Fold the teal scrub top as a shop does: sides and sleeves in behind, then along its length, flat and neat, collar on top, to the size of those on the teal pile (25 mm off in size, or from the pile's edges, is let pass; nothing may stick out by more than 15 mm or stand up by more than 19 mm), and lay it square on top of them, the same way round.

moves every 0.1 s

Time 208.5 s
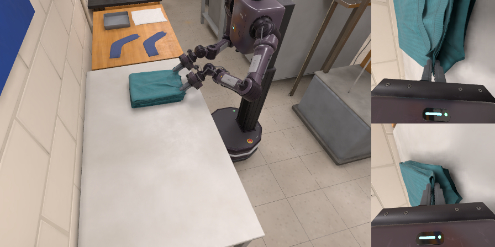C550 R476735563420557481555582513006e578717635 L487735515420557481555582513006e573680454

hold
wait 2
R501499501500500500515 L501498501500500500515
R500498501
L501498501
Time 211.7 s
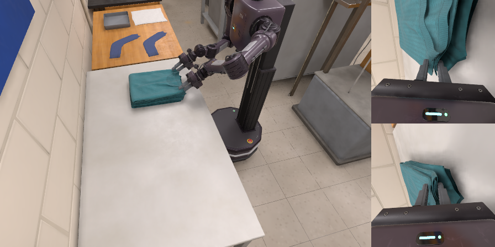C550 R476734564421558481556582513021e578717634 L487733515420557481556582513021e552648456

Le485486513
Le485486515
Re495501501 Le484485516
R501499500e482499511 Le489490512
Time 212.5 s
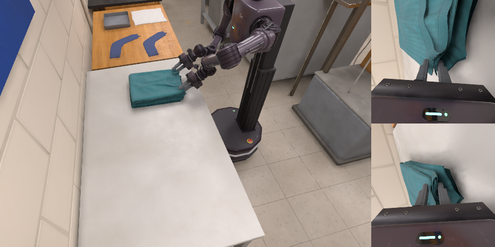C550 R476734564420558481556582513021e562714646 L487733515420558481556582514021e544641464

Re461483518
Re463481515
Re465480513
Re466479511
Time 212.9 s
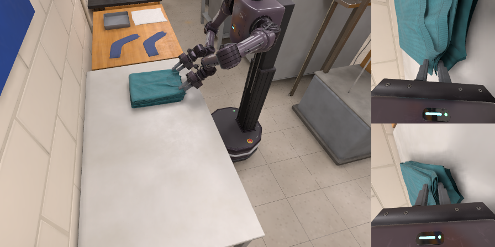C550 R475734564420557481556582513021e545706653 L487733515420558481556582514021e544641464

Re469478509
R502499500e471477507
Re474477505
Re476477504
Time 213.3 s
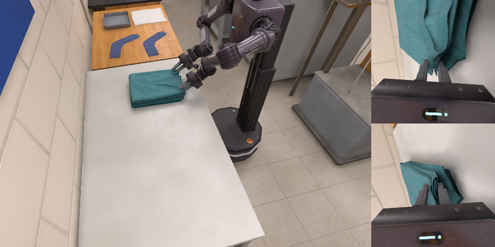C550 R475734564420557481556582513021e532695656 L487733515420558481556582514021e544641464

Re478478503
Re481479503
Re484480502
R504500501e489485501 L502499501
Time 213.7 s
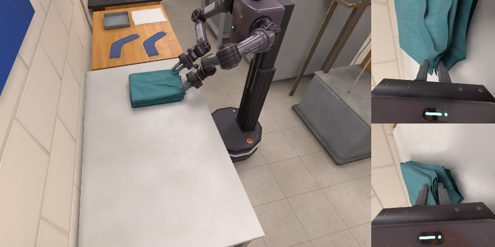C550 R475734564420557481556582513021e522685658 L487733515420558481556582513021e544641463

R506500501e495493500 L505499501
R510499501 L508499502
R513498502 L512499503
R515499502 L515499504
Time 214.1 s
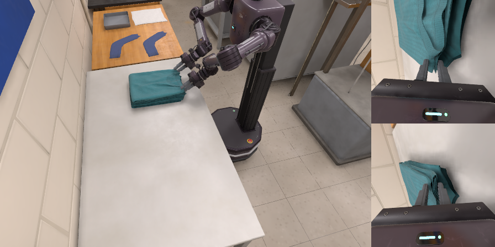C550 R479734565420558481556582513021e519681657 L490733516420558481556582514021e544642463

R517499502 L516499504
R518499503 L517499504
R519498503e475475471 L517498504
R520497504e470464461 L517497505
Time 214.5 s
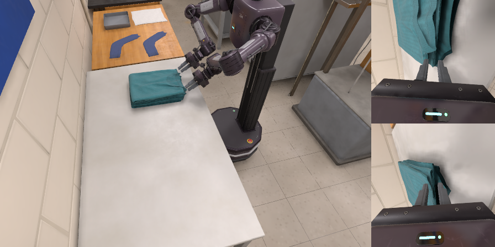C550 R487733566420557481556582513021e510673648 L498733517420558481556582514021e547647460

R518496504e473459457 L517497504
R516496504e483466470 L516496504
R514494504501501499500e492477488 L514494504
R514493504501501498500e498488503 L512493505500500499500
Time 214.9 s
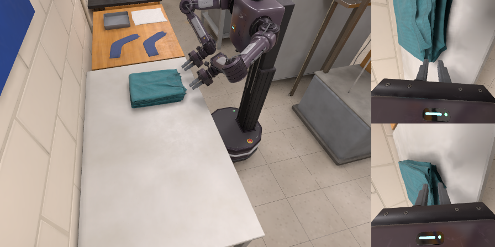C550 R492731567421558482556582514021e501657634 L504731519421558481556582514021e552653456

R512491504501500498500e501495511 L510491505501500498500
R511490503500500497500 L509489503501500497500
R510488502500500497500 L508488502500500497500
R510486502501500497500 L508486503500500498500
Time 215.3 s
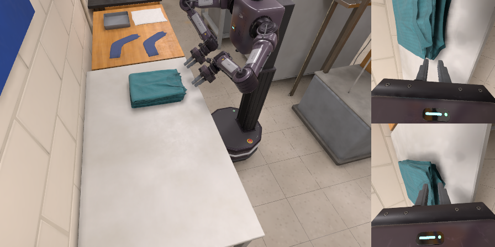C550 R496726568423561482560579514021e501654638 L508726520424562481560579514021e564663450

R508484502501500497500 L508483503501501498500
R507483502501500497500 L506481503501501498500
R506481502501500498500 L505480503501500498500
R505482502500500498500e505504516 L504482501500500498500e537531506
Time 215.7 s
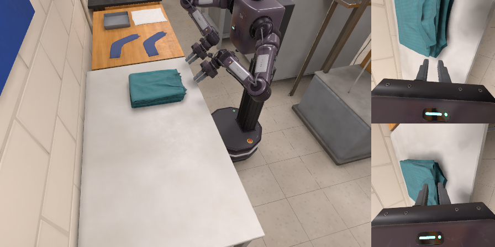C550 R499719569426565483563576515021e503654643 L511719520426565483564576515021e582676448

R503486501e506507517 L502484502500501499500e529529511
R502488501500500499500 L500485504e526537522
R502490501501500499500 L499486505501501500500e524550536
R502492501 L500490500500499499500e523552547
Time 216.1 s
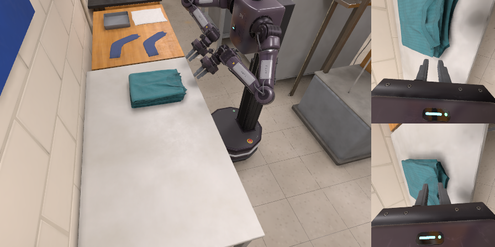C550 R499714569427567483565575516021e504655648 L511713522427567485565575514021e595693458

R501495501 L502496496e515533534
Le504512513
R501499500 L500499499
hold
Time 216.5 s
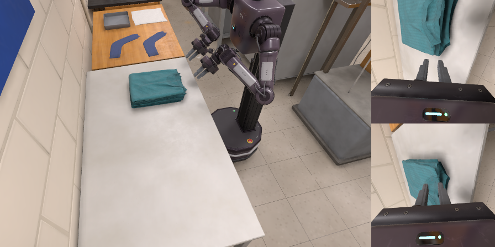C550 R499713569427567483565575516021e505655648 L511713520428567483565574515021e600702466

L501499500
hold
R502499501500500500540 L501499501500499500540
R502500501500500500540 L501499501500499500540
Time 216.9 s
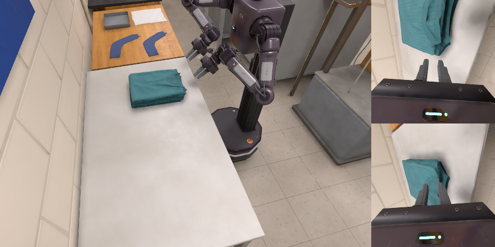C550 R499713569427567483565575516022e504655648 L511713521428567483565574516021e600702467

R501500501500500500540 L501500500500500500540
R501499500500500500540 L501500500500500500540
R502499500500500500540 L501499500500500500540
R502500500500500500540 L501499501500500500540
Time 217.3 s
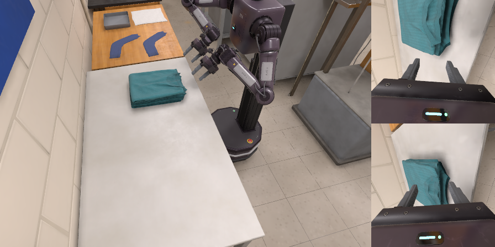C550 R499713569427567483565574516079e505655648 L511713520428567483565574515066e600702467

R501500500500500500538 L501500501500500500540
L501500500500500501537
hold
hold
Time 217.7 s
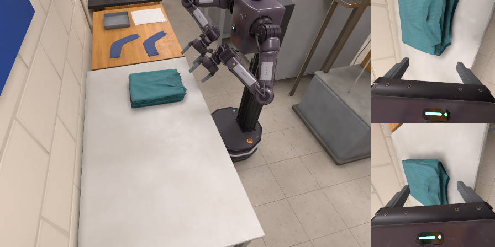C550 R499713569428567483565574516109e505656648 L511713520427566483565575516110e599701466

hold
R502499501
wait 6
L500500500
hold
L501499500
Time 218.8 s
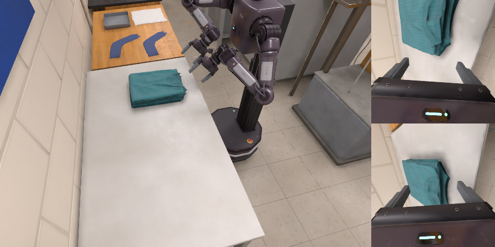C550 R499713569428567483565574516109e505656649 L511713520427566483565575516110e599701465

hold
B497500500
B487500500
B473500500
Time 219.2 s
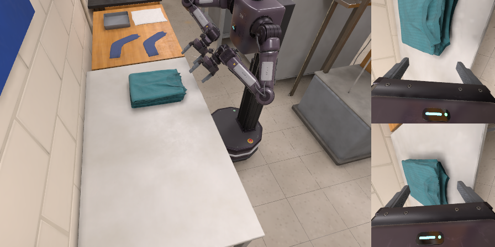C550 R500713569428567483565574516109e507656649 L511713520427567483565575516110e601701466

B459500500
B449500500
B443500501
B443500501
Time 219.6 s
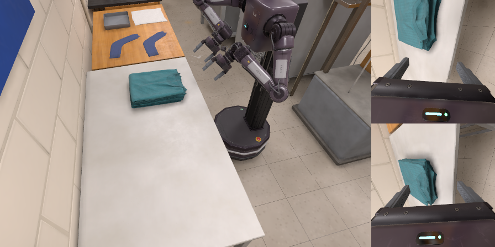C550 R523713574427567483565575516109e527655653 L534712526427566483564575516110e622701471

B447500500
L497501499500500499500 B455500500
B467500500
B482500500
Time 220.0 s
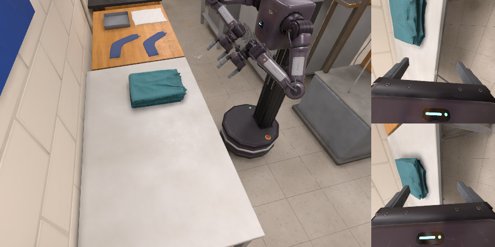C550 R542713579427567483565575516109e547656658 L554712530428567483565575516110e642702477

hold
hold
hold
L501500501
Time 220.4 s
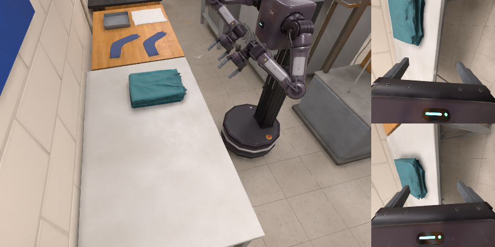C550 R542713579428567483565574516109e548656659 L554713530428567483565574516110e644702477

hold
hold
hold
hold
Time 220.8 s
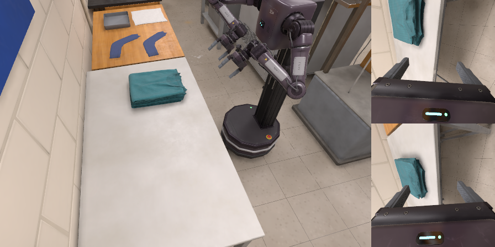C550 R543713579427567483565574516109e548656658 L555713530428567483565574515110e644702477

hold
hold
hold
hold
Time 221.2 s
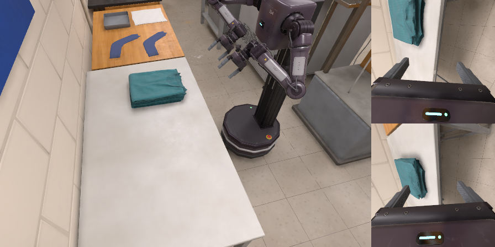C550 R543713579428567483565574516109e548656659 L554713530428567483565574516110e644702477

hold
hold
hold
hold
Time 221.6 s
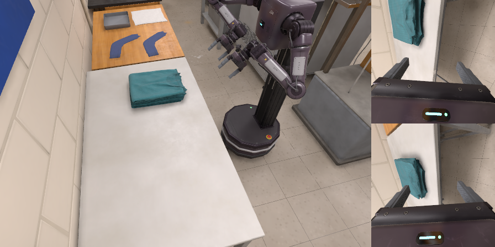C550 R543713579428567483565574516109e548656659 L555713530428567483565574516110e644702477

hold
hold
hold
hold
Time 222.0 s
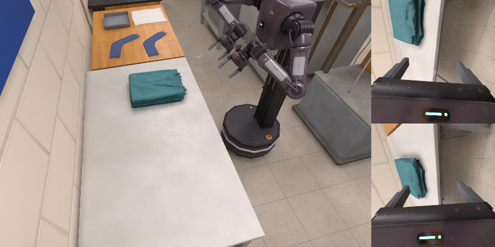C550 R543713579428567483565574516109e548656659 L555713530428567483565574516110e644702477

done
